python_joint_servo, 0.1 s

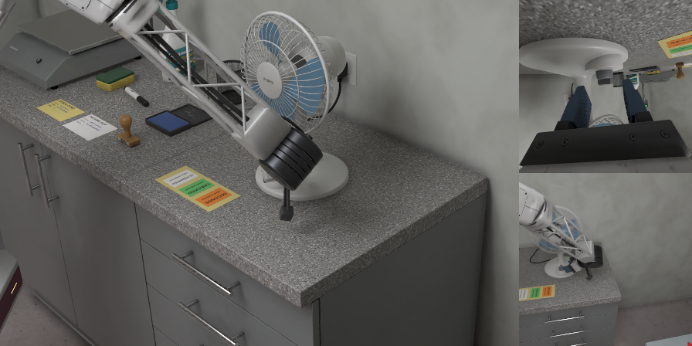R joints 2 27 4 107 -123 -72 39, 812 128 81, -15 80 -58, -97 -22 -6, 48. Camera 907 -1465 987, -8 86 -50, 100 6 -5
arm.servo_j([0.028, 0.464, 0.070, 1.875, -2.140, -1.249, 0.686])
arm.gripper.move(0.048)

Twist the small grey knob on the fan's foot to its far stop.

arm.servo_j([0.029, 0.493, 0.067, 1.845, -2.160, -1.317, 0.722])
